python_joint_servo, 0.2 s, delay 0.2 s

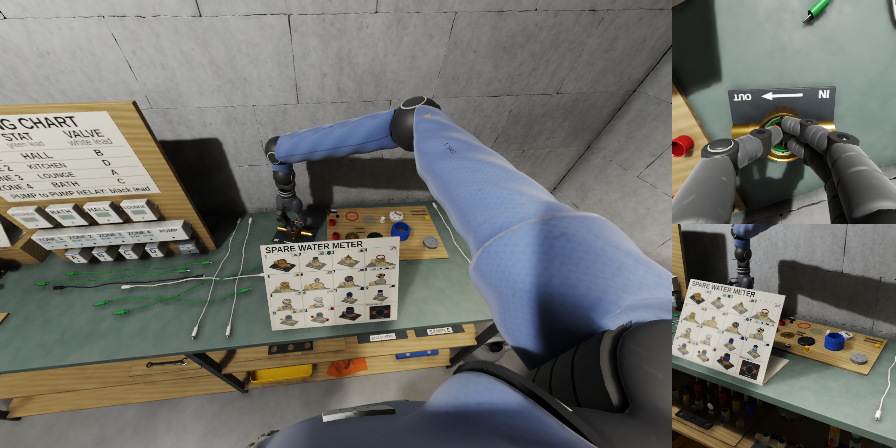R joints 88 17 -110 75 -69 2 96, 870 -44 69, 1 1 -100, 59 81 1, 2, tips 0 -14 176, 15 6 176, -15 16 179. Torso joints 828. Base. Head -16 46. Camera 136 -26 825, 66 -19 -72, -28 -96 0
arm.servo_j([1.528, 0.292, -1.916, 1.314, -1.206, 0.042, 1.671])
arm.gripper.move(0.002)
arm.move_thumb(0.000, -0.014, 0.176)
arm.move_index(0.015, 0.006, 0.176)
arm.move_middle(-0.015, 0.016, 0.179)
torso.move(0.828)
base.move(0.000, 0.000, 0.000)
head.move(-0.279, 0.803)

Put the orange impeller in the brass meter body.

arm.servo_j([1.528, 0.290, -1.917, 1.312, -1.207, 0.042, 1.670])
arm.gripper.move(0.023)
arm.move_thumb(0.000, -0.023, 0.176)
arm.move_index(0.015, 0.024, 0.179)
arm.move_middle(-0.015, 0.021, 0.179)
head.move(-0.277, 0.803)
